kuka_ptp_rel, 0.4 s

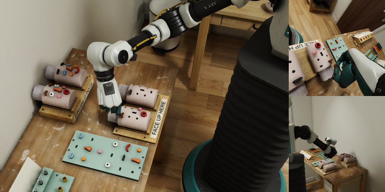R joints 14 45 90 66 -88 -52, 426 -434 115, -11 -15 -98, 57 80 -18, 0, tips 18 37 106, 19 55 108, 6 45 65, -10 42 57, -22 41 52. Torso joints 446. Base. Camera 948 94 1107, -50 -38 -78, -61 79 1

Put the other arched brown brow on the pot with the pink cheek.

PTP_REL {A1 -4.17, A2 5.20, A3 0.08, A4 13.01, A5 3.94, A6 -16.94}
